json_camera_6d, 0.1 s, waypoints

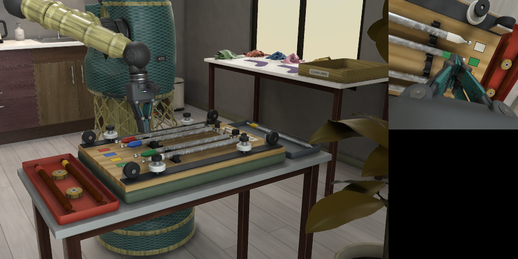R -162 -6 1358, 8 98 16, -84 15 -52, 0. Base. Camera 556, -1 -96 -29
{"arm": {"position": [-0.162, -0.006, 1.358], "rotation": [0.532, 0.094, -0.841, -0.843, 0.149, -0.517], "gripper": 0.000}, "base": [0.000, 0.000, 0.000]}

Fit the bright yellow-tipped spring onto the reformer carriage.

{"arm": {"position": [-0.063, -0.016, 1.390], "rotation": [0.527, 0.052, -0.848, -0.843, 0.156, -0.514], "gripper": 0.000}, "base": [0.000, 0.000, 0.001]}
